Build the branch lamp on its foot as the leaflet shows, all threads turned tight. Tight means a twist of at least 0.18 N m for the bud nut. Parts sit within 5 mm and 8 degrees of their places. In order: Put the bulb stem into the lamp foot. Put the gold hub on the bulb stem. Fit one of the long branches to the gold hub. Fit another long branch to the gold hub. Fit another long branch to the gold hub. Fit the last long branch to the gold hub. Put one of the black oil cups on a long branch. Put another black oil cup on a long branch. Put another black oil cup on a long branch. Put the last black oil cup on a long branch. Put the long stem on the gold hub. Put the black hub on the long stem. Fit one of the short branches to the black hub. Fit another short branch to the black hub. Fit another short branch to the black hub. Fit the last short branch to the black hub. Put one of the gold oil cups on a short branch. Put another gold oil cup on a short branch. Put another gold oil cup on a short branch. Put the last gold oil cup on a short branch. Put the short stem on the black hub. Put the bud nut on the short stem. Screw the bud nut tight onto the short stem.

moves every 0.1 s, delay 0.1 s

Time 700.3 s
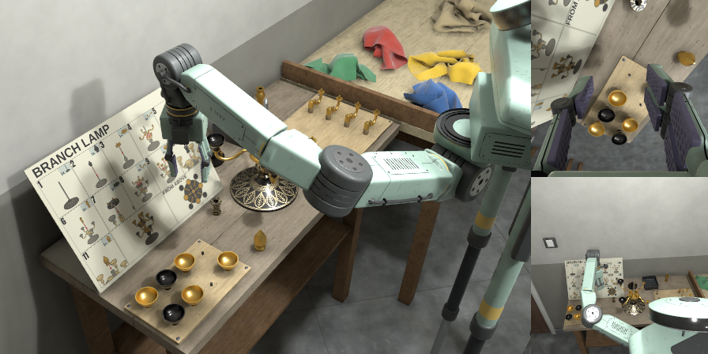C541 R461701482502600501600498492055e533664433

R486529443
R487531447
R488533454
R491533464499500501500
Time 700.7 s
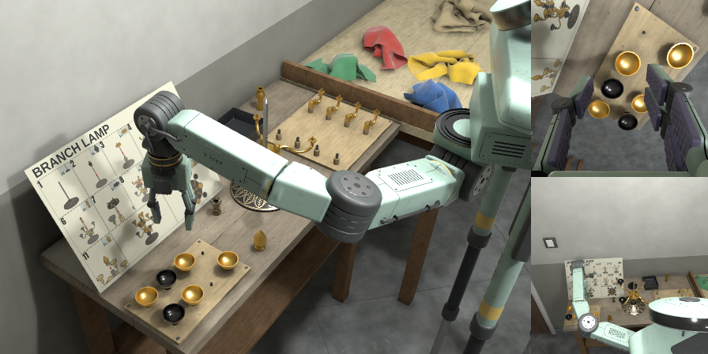C541 R455714456501600500600499492055e537673424

R493530475
R496525485
R498520493500500501500
R500512498
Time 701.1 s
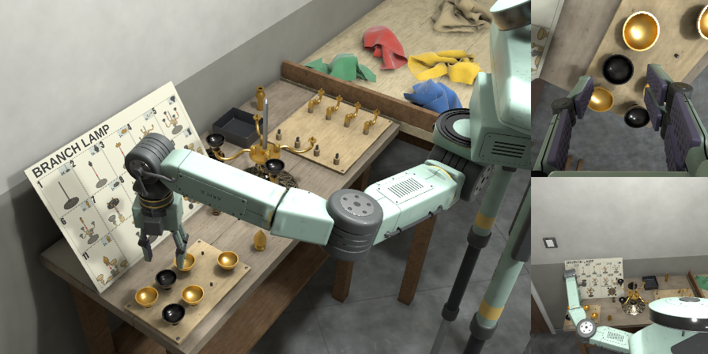C541 R452726446501600500600499492055e538679421

R500504500
hold
hold
R500507500
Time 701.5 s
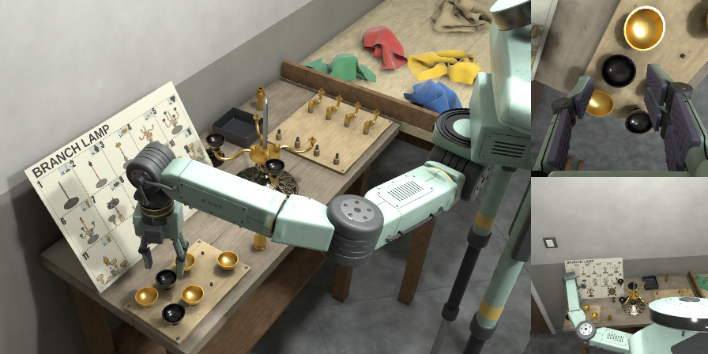C541 R452728446500600500600500492055e538679421

R499515500
R499521500
R499522500
R500519500
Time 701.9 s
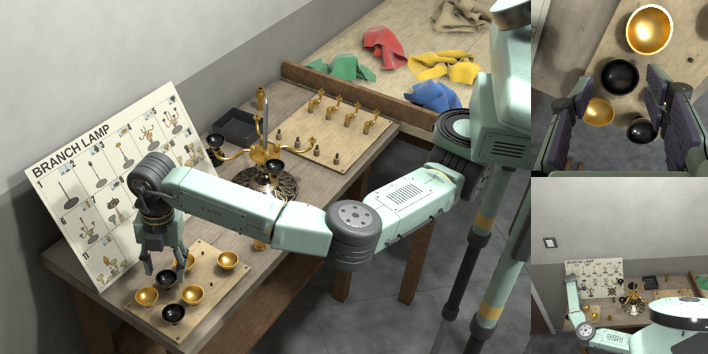C541 R451736446500600500600500491055e538683420

R500514500
R500506500
hold
R500500500
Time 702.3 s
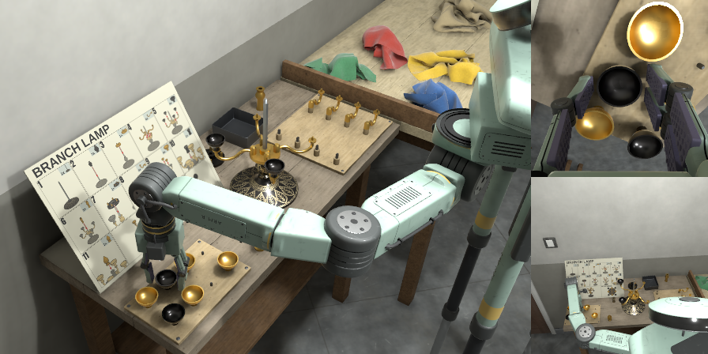C541 R452740446500600500600500492055e538685420

R500500500500500500477
hold
R500500500
hold
hold
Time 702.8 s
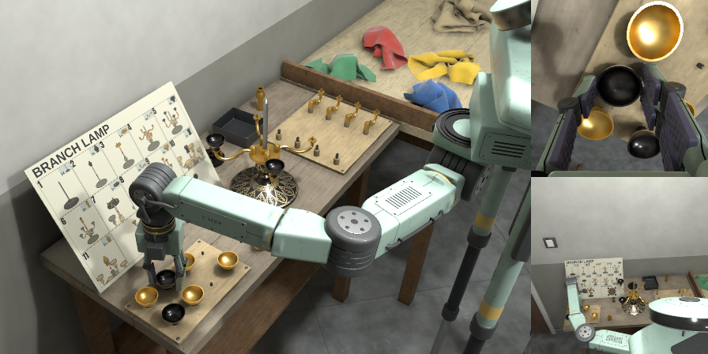C541 R452740446500600500600500492043e538685420

hold
hold
hold
hold
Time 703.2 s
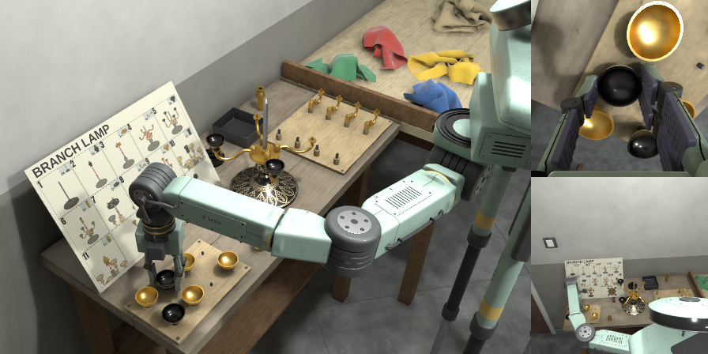C541 R452740446500600500600500492042e538685420

hold
R500492500
R500483500
R502472503
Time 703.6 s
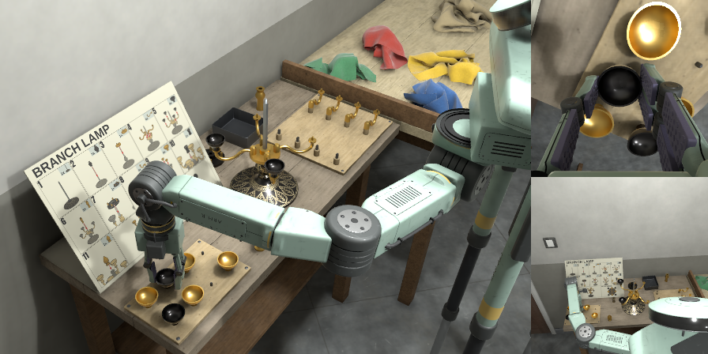C541 R452737446500600500600500492042e538683420

R506464507
R515459517
R523458526499500500500
R530459533
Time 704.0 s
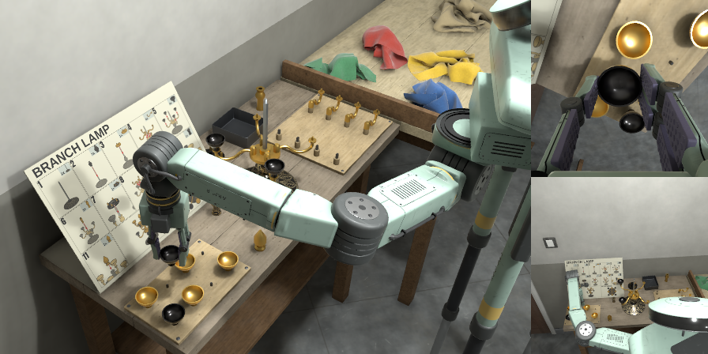C541 R456722451499600500600501492042e539677420

R535462537500500500500
R538465540
R540468542
R540471543
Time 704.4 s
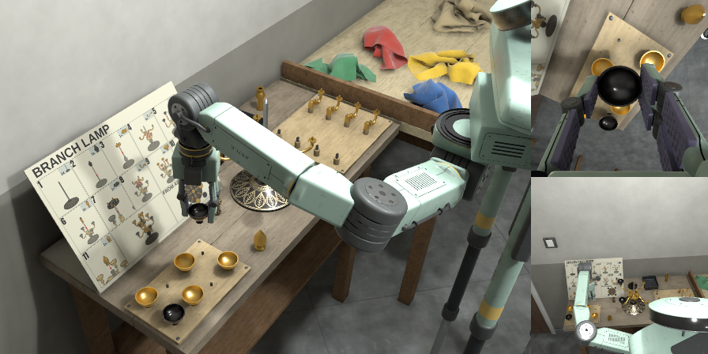C541 R473705468498600499600502492042e545665418

R540473544
R541476544500500500500
R541479545
R542482546
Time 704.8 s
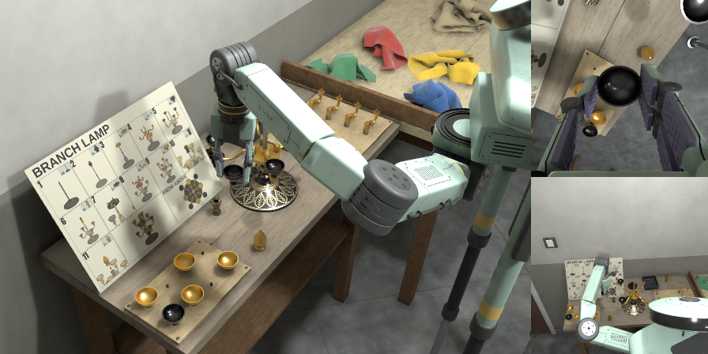C541 R490695487497600498600502492042e547657421

R543485547
R544488549
R544491549e488490520
R544495549500501500500e481497523
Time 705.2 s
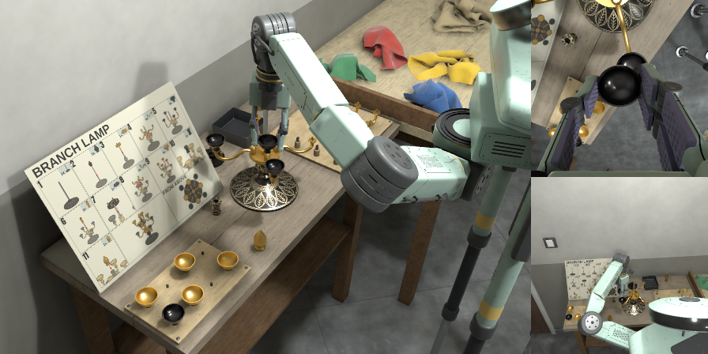C541 R506690504498600498600502492042e547652425

R542499548e480496526
R540505546e476502528
R536510541e478502528
R528515532e481505523
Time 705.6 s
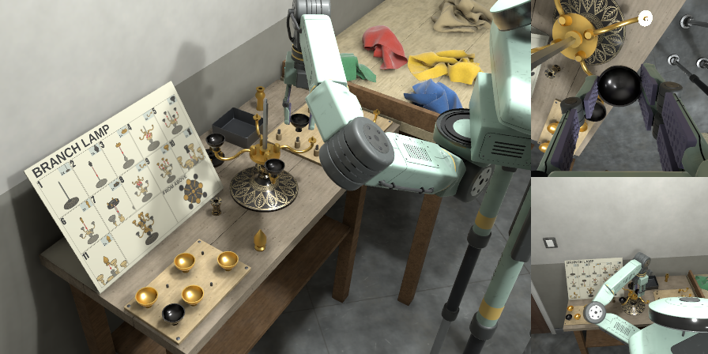C541 R524690523497600497600503491042e539650436

R520517524500499500500e480513519
R513518515e483516513
R506515507
R502508502
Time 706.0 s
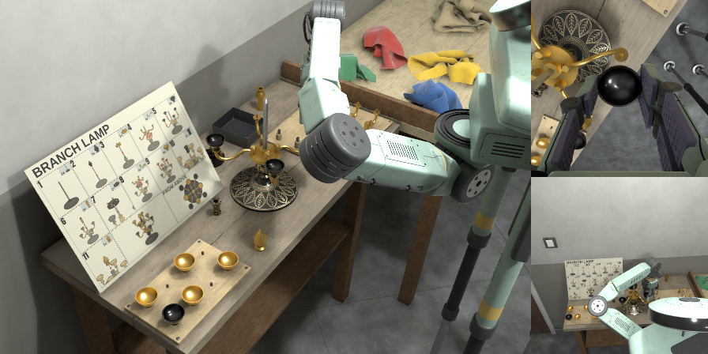C541 R531698532497600497600503492042e531654445

R500502501
hold
R500500500
R500500500
R500502501
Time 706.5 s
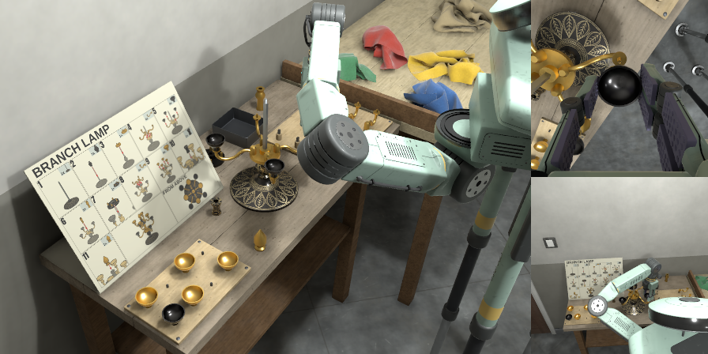C541 R531699532497600497600503492042e530655445

R500504503
R500505503
R500505503
R500505503501501500500
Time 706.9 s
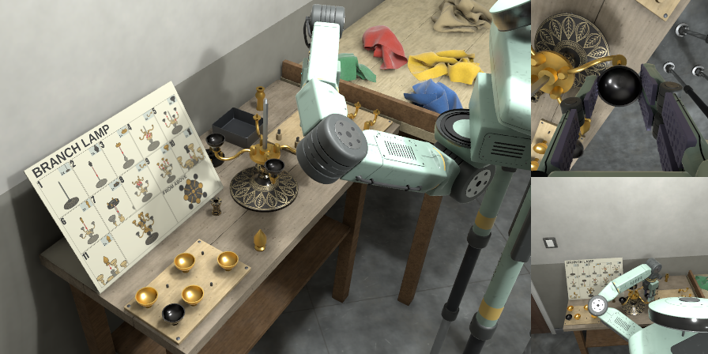C541 R531700533497600497600503492042e530655446

R500505503
R500505503
R501505503
R500505502
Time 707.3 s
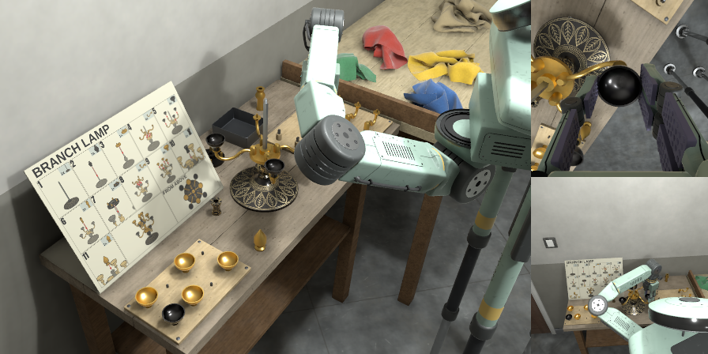C541 R531702534497600498600503491042e529656446

R500505501
R500505500
R500505500
R500505500
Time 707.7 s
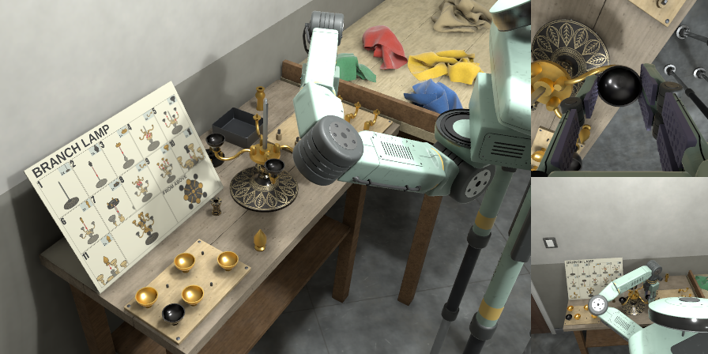C541 R531705535497600498600503491042e528657446

R500505500
R500505500
hold
R499501500
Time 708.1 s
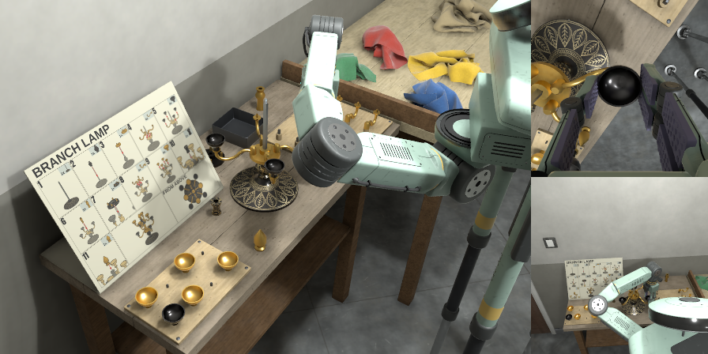C541 R531707535497600498600503491042e528658446

hold
hold
R500501500500500501513
hold
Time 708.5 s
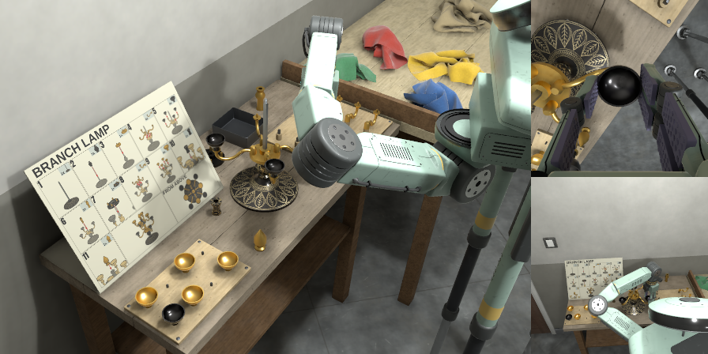C541 R531707535497600498600503491042e528658446

hold
hold
R500498500
R500491500
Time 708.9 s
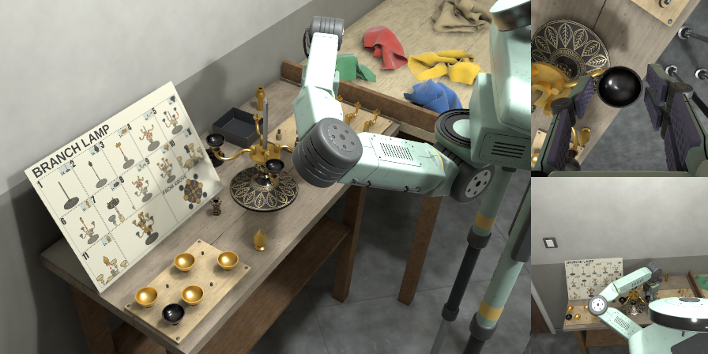C541 R531707535496600498600504491055e528657446

R500483499
R496476492
R490473483
R479479468500499499500
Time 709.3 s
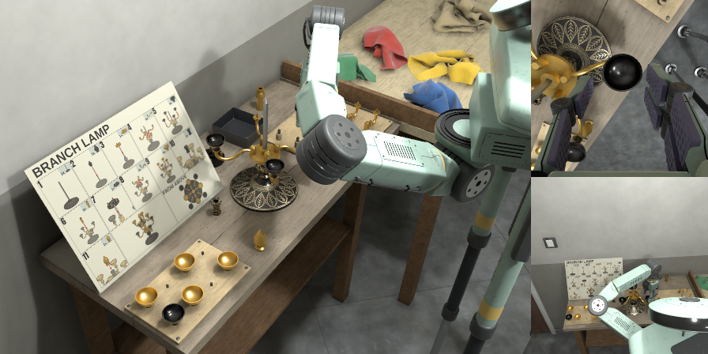C541 R530699533496600498599504491055e530655446

R470487454
R465496445
R465501444500500500500e524514460
R464505445500500500500e528507464
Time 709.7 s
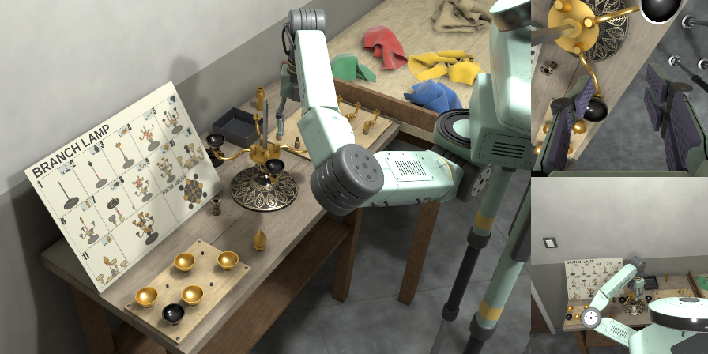C541 R518695513497600499600503492055e536660432

R463507443e529504468
R463510444e528502474
R463511443500500500500e528498478
R464512444e520504483
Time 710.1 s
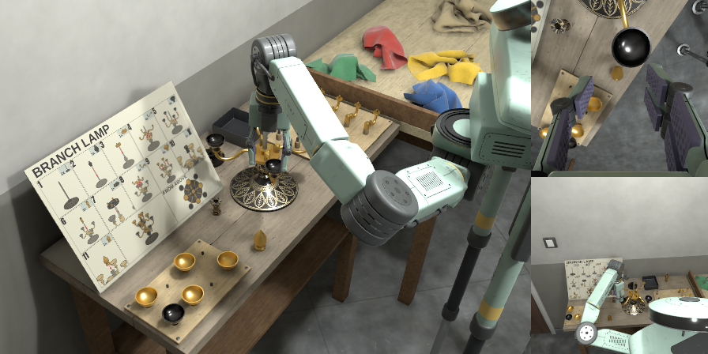C541 R502698490498600500600502491055e547663418

R463513443e513511486
R464516445e509510490
R463517444499500500500e510500493
R464517446e505502496
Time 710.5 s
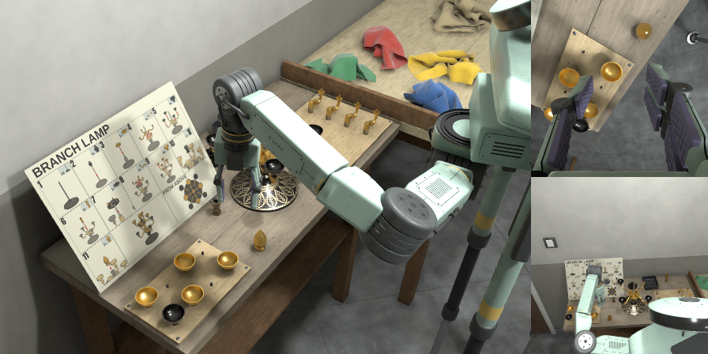C541 R486704466499600500600501491055e554666411

R464518446e498509498
R464521447
R464523447500500500500
R467526450
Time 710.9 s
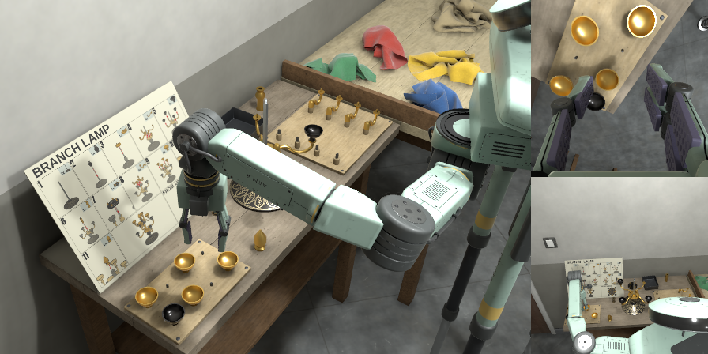C541 R471711443499600500600501491055e554669410

R470528456
R476527466
R482526476
R489522487
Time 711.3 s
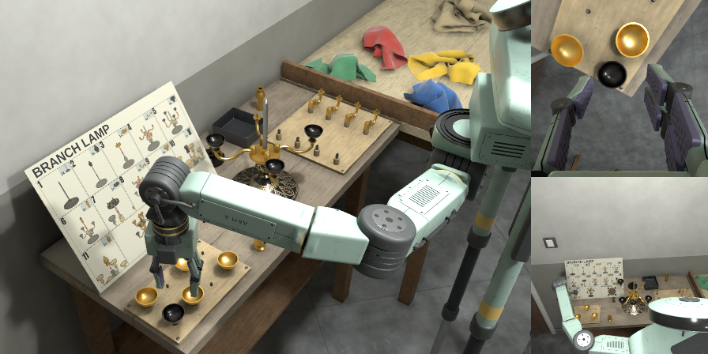C541 R460722426500600501600500491055e549676412

R494518494
R497509499
R499504500
hold
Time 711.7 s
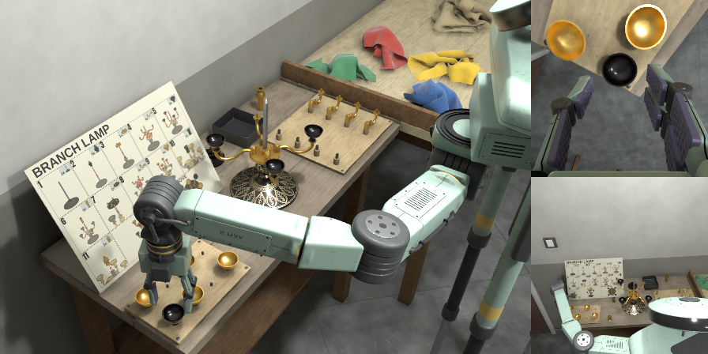C541 R458728423499600500600501491055e547680412

R500500501500499500500
R500500501
hold
R500501500
R500507500
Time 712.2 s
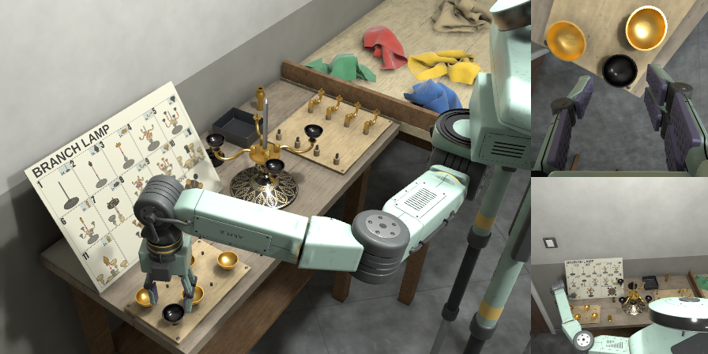C541 R458729424499600500600501492055e547680412

R500514500500501499500
R500520500
R500521501
R500519500
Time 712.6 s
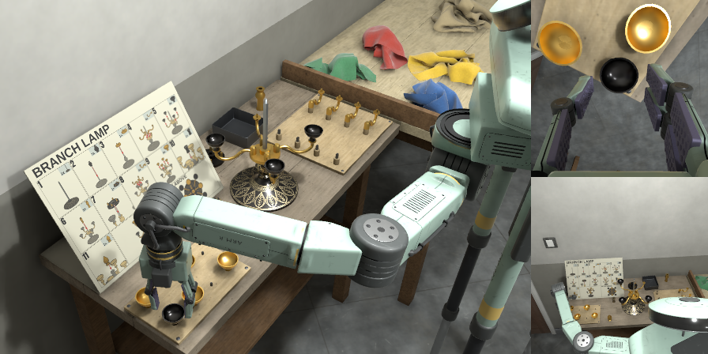C541 R458735424500600500600500491055e547683412

R500514500
R500506500
R500502500
hold
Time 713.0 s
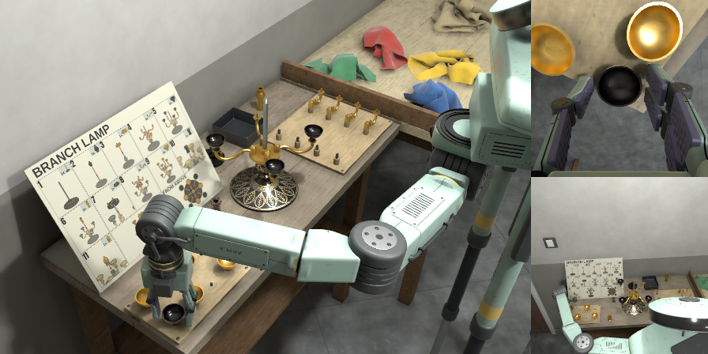C541 R458740424500600500600500491055e547685411

R500500500500500500477
hold
hold
hold
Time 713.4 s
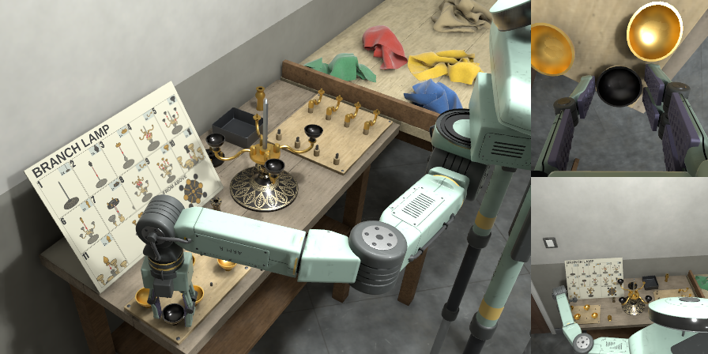C541 R458740424500600500600500491048e547685411

hold
hold
hold
hold
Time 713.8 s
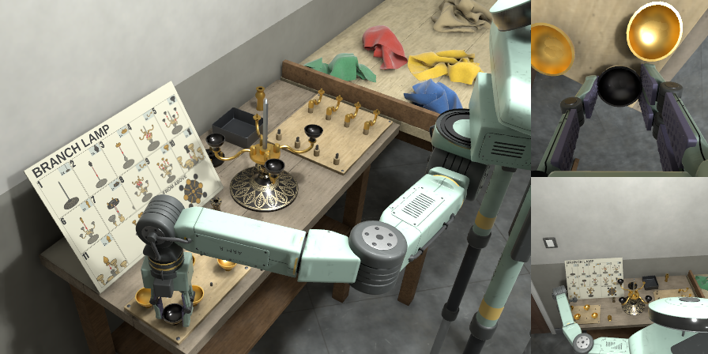C541 R458740424500600500600500491042e547685411

hold
hold
R500492500
R500482500
R500469502
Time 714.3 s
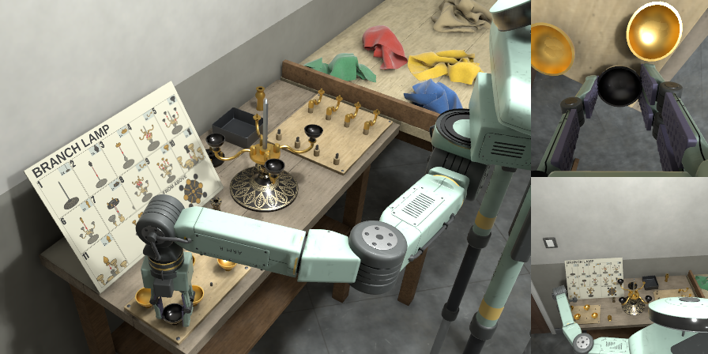C541 R458739424500600500600500491042e547685411

R501461507
R502455520
R503454533
R505460546499500500500
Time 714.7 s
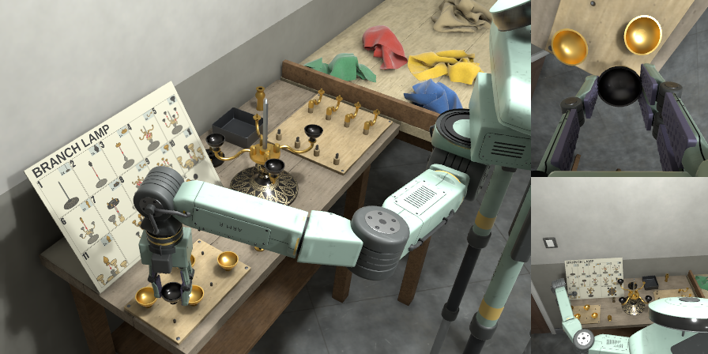C541 R459721429500600500600500491042e546674414

R506467555
R508474559499500499500
R510477560
R511479559
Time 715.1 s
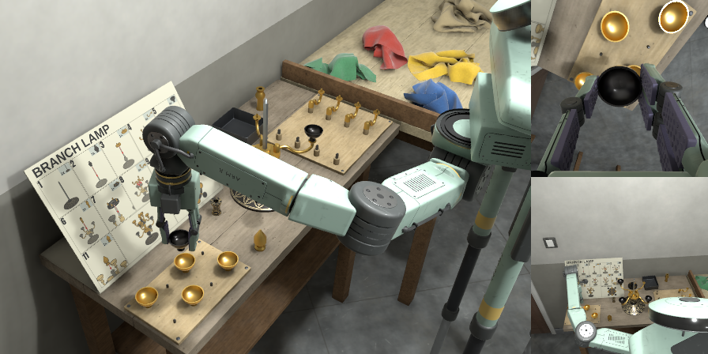C541 R461708449500600498600500492042e544668419

R512480559500500500500
R513481560
R514480561499500500500
R515480559
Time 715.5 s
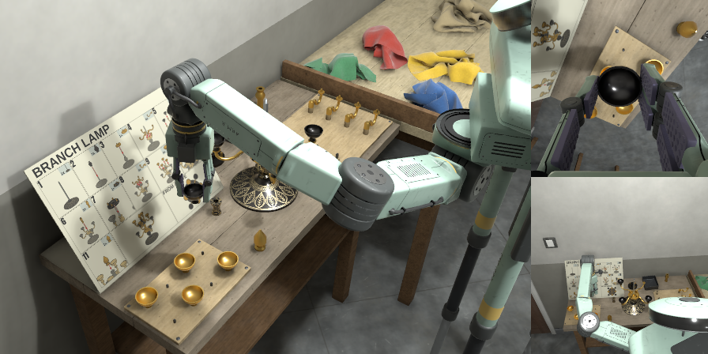C541 R467700475500600497600500492042e539662427

R516481559
R516481559500500499500
R517481561
R518481560
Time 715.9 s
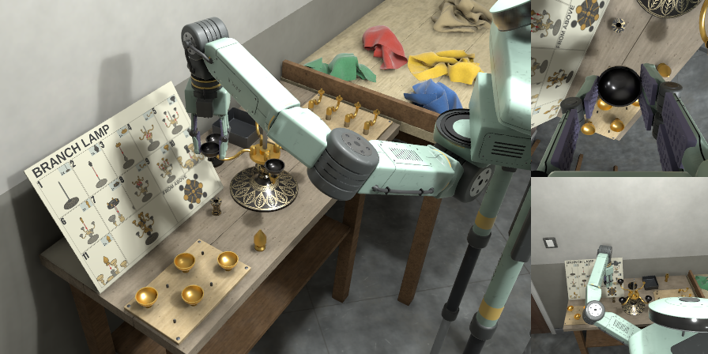C541 R475690503501600496600499492042e532654443

R519483558
R520484559
R521487560
R523492559
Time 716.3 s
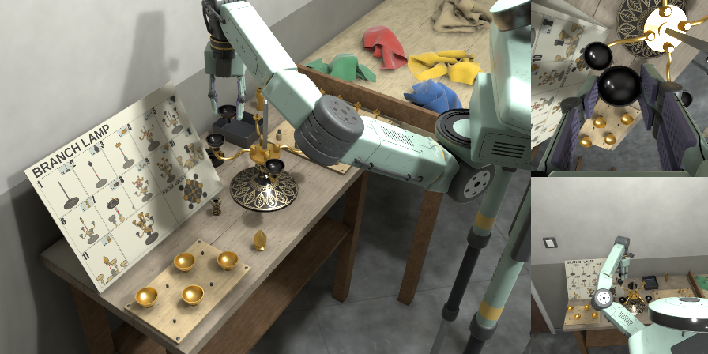C541 R483683528501600496600499492042e528649460

R524500556
R522512549
R520523541
R513530525
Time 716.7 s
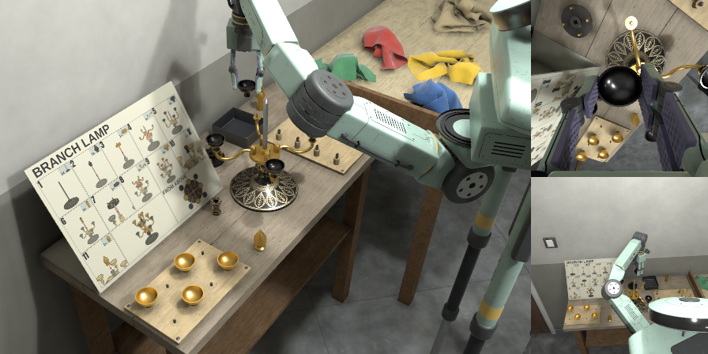C541 R493685551501600496600499492042e525649474

R508531513
R504526504
R502518500
R501509500
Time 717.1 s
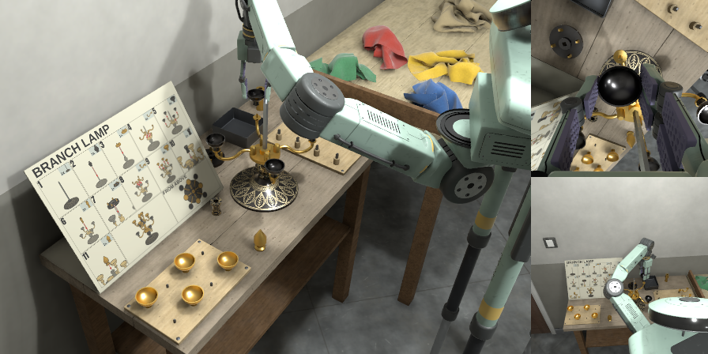C541 R496697556501600496600499492042e522653473

hold
hold
hold
R500501500
R500503501
